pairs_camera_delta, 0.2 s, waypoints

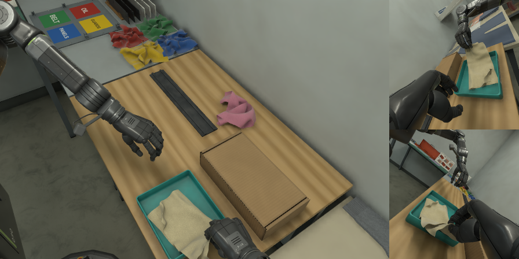R 47 274 745, -21 33 92, -47 -86 21, 0, tips 17 46 122, 23 56 126, 4 50 124, -13 48 122, -27 49 109. L -141 73 871, 21 71 68, -90 -15 42, 31, tips 15 -24 124, 21 -70 126, 4 -70 125, -13 -71 122, -27 -73 109. Base. Camera 841, 0 -65 -76

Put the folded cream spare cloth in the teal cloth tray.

R: position x=+0 y=+0 z=+1 rotation rx=+0.0 ry=+0.2 rz=+0.1 thumb thumb_x=+2 thumb_y=+25 thumb_z=-14 index index_x=-4 index_y=-21 index_z=-9 middle middle_x=+0 middle_y=-5 middle_z=-3 ring ring_x=+0 ring_y=+1 ring_z=+0 little little_x=+0 little_y=+0 little_z=+0 | L: position x=-2 y=-25 z=+15 rotation rx=-0.5 ry=+4.7 rz=+3.5 grip=+3 thumb thumb_x=+0 thumb_y=+2 thumb_z=+0 index index_x=+0 index_y=-2 index_z=+0 middle middle_x=+0 middle_y=-2 middle_z=+0 ring ring_x=+0 ring_y=+0 ring_z=+0 little little_x=+0 little_y=+0 little_z=+0 | base forward=+0 left=+0 turn_left=+0.0
